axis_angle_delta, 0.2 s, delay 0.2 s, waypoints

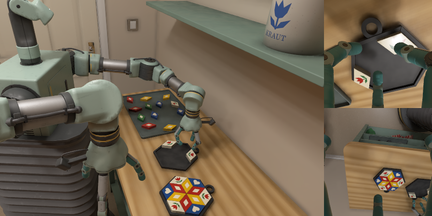R 355 -374 284, 0 0 -100, 0 100 0, 142, tips 0 -82 147, 71 41 147, -71 41 147. L 601 88 61, 1 0 -100, 52 -85 0, 56, tips 0 36 146, 31 -18 147, -31 -18 146. Base. Camera 468 -773 749, 0 86 -51, 100 2 4

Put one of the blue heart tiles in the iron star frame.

right position: 0.0 0.1 0.0; rotation: -0.85 -0.52 -0.03 0.1
left position: -3.2 10.9 1.0; rotation: -0.01 0.02 1.00 19.2; gripper: 5.7; thumb: 0.0 0.1 0.0; index: 0.0 0.0 0.0; middle: 0.0 0.0 0.0
base: 0.0 -0.1 -0.1
